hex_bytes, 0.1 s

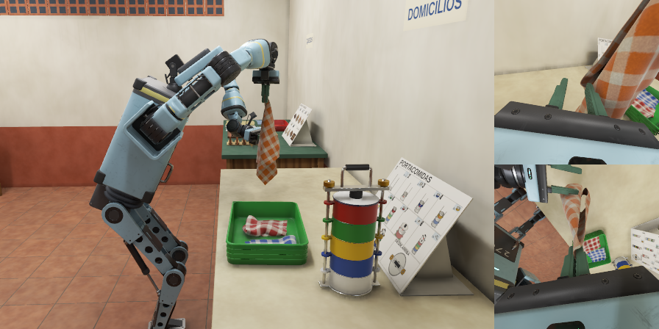R 75 152 1665, -6 96 -26, 98 0 -20, 2. L 116 339 1739, 82 17 -54, -55 0 -83, 34. Base. Camera 580, 0 25 97, 100 0 0

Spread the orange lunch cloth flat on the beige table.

800800800800800800FFF800800800800800800B15800800800
